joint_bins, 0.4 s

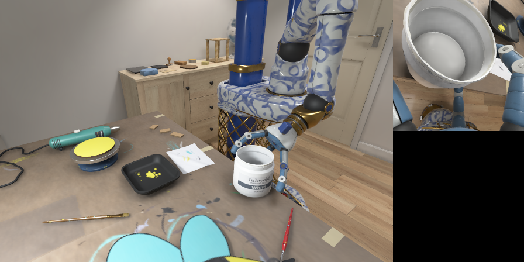R joints 43 46 3 133 63 -56 84, 247 -402 45, -19 -80 -57, -98 18 6, 118, tips 0 -105 132, 51 29 148, -32 18 148. Torso joints 504. Camera 572 -790 400, -74 49 -45, 57 82 -3

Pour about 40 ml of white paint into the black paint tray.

128 128 128 128 128 128 128 142 128 147 136 122 125 130 134 125 128 128
